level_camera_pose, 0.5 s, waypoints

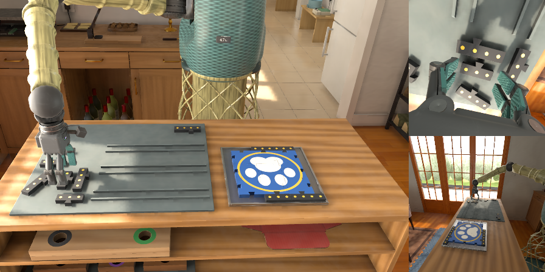R -405 675 856, 0 100 0, 2 0 -100, 82. Base. Camera 725, 1 53 85, 100 -2 0
R399669464500600500502500400082 B500500500

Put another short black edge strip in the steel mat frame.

R399674464500600500501500400082
